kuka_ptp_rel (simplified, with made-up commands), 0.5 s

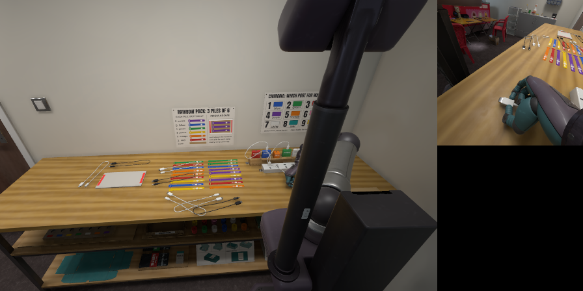R joints 36 81 36 57 -15 89 -104, 492 -114 8, -45 -11 -88, -24 97 0, 4, tips 18 33 107, 18 60 109, 6 43 68, -10 40 61, -21 39 55. Torso joints 720. Base. Camera -368 342 823, 85 -2 -52, -2 -100 0

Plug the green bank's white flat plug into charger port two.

PTP_REL {A1 13.46, A2 -12.40, A3 11.67, A4 18.90, A5 3.86, A6 -23.39, A7 -11.16}
GRIP(0.0)
SET_thumb({thumb_x 0.6, thumb_y 4.5, thumb_z -3.2})
SET_index({index_x 0.8, index_y -4.1, index_z -3.4})
SET_middle({middle_x 0.3, middle_y 1.1, middle_z -3.4})
SET_ring({ring_x 0.2, ring_y 0.8, ring_z -2.1})
SET_little({little_x -0.7, little_y 0.6, little_z -2.3})
